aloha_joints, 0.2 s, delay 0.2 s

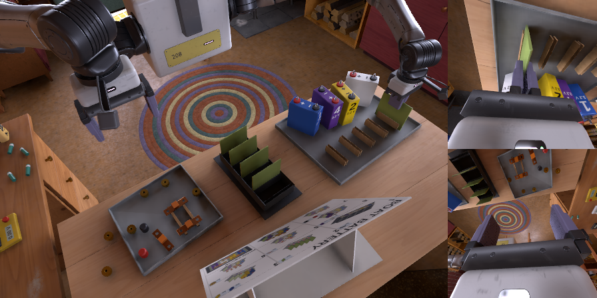R joints 142 39 -124 80 -53 99 -148, 526 -303 425, 0 0 -100, 0 -100 0, 94. L joints 107 54 -124 77 -75 73 22, 585 453 96, 0 0 -100, 8 -100 0, 3. Torso joints 479. Base. Camera 954 -295 799, -57 23 -79, 48 87 -10
[1.876, 0.939, -2.164, 1.343, -1.308, 1.282, 0.392, 0.04, 2.475, 0.686, -2.168, 1.404, -0.931, 1.736, -2.579, 1.00, 0.479, 0.000, 0.000, 0.000]

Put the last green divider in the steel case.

[1.958, 0.914, -2.172, 1.372, -1.279, 1.341, 0.373, 0.00, 2.475, 0.686, -2.168, 1.402, -0.931, 1.738, -2.580, 1.00, 0.478, 0.000, 0.000, 0.000]
